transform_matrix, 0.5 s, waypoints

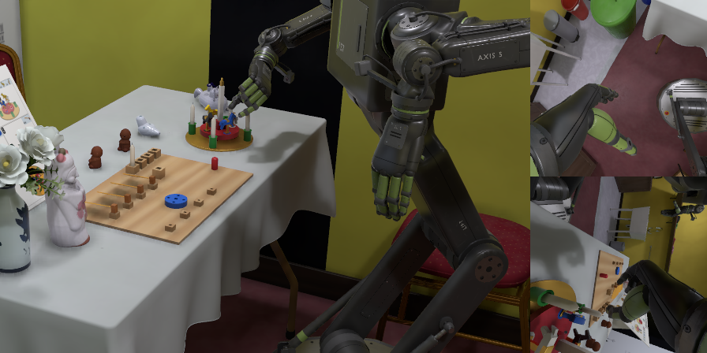R 231 -413 861, 74 13 -65, -17 99 1, 31, tips 15 14 124, 15 78 125, 6 43 74, -10 40 66, -21 39 60. L 140 430 1030, -46 -32 -83, -68 -47 56, 96, tips 15 12 123, 21 -106 124, 4 -106 125, -13 -107 122, -28 -104 102. Base. Camera 722 1685 1635, -24 -88 -41, -97 24 6
right matrix: -0.646 -0.172 0.744 0.231 -0.108 0.985 0.134 -0.413 -0.756 0.006 -0.655 0.861; gripper: 0.031; thumb: 0.015 0.014 0.124; index: 0.015 0.078 0.125; middle: 0.006 0.043 0.074; ring: -0.010 0.040 0.066; little: -0.021 0.039 0.060
left matrix: 0.569 -0.678 -0.465 0.140 -0.822 -0.471 -0.319 0.430 -0.003 0.564 -0.826 1.030; gripper: 0.096; thumb: 0.015 0.012 0.123; index: 0.021 -0.106 0.124; middle: 0.004 -0.106 0.125; ring: -0.013 -0.107 0.122; little: -0.028 -0.104 0.102
base: 0.000 0.000 0.000

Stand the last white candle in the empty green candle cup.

right matrix: -0.874 -0.166 0.457 0.341 -0.146 0.986 0.078 -0.357 -0.463 0.002 -0.886 0.870; gripper: 0.018; thumb: 0.015 0.022 0.124; index: 0.016 0.070 0.125; middle: 0.006 0.044 0.073; ring: -0.010 0.041 0.065; little: -0.021 0.040 0.059
left matrix: 0.569 -0.678 -0.465 0.140 -0.822 -0.471 -0.319 0.429 -0.003 0.564 -0.826 1.030
